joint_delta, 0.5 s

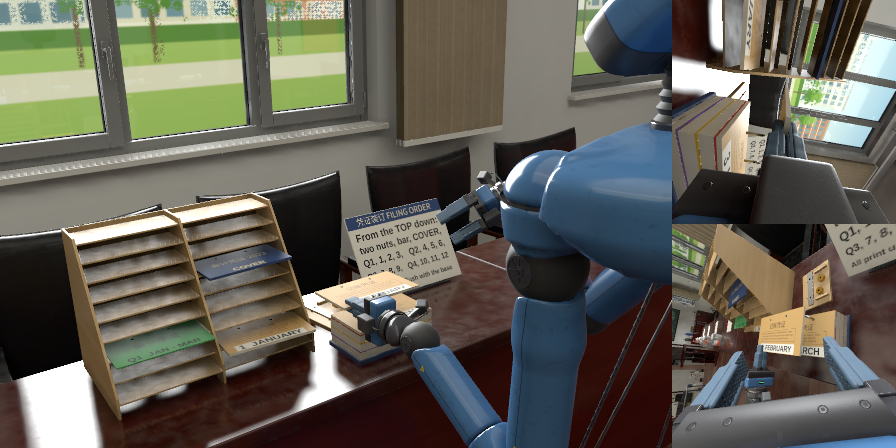R joints 4 32 121 50 -105 -150, 589 -87 1031, 49 70 -51, 25 -68 -69, 94. L joints -5 -6 123 -9 -28 98, 603 186 909, 100 -1 -1, 1 0 100, 5. Torso joints 501. Base. Camera -483 953 1509, 79 -53 -30, -57 -82 -3

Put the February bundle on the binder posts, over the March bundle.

R500500500501500500500 L423504462315515672495 B500500500
